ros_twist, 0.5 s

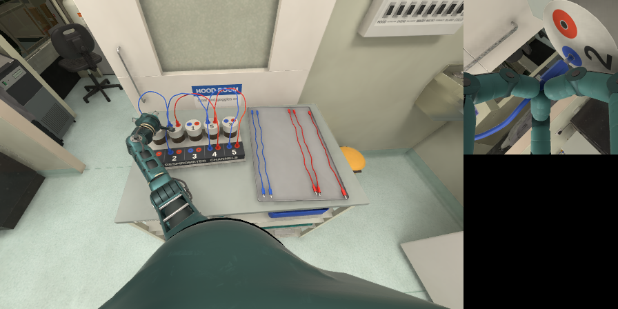R 756 299 999, 79 35 -50, -57 73 -39, 4, tips 0 -10 138, 11 6 134, -7 4 138. Base. Head -8 54. Camera 102 -10 1570, 58 -8 -81, -14 -99 0

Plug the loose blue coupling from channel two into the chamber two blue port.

twist: {linear: {x: -0.001, y: -0.001, z: -0.025}, angular: {x: -0.08, y: 0.17, z: 0.00}}
gripper: {position: 0.000}
thumb: {thumb_x: 0.000, thumb_y: 0.003, thumb_z: -0.001}
index: {index_x: -0.006, index_y: -0.005, index_z: -0.004}
middle: {middle_x: 0.006, middle_y: -0.004, middle_z: -0.005}
cmd_vel: {linear: {x: 0.000, y: 0.000}, angular: {z: 0.000}}
head: {pan: 0.00, tilt: 0.00}
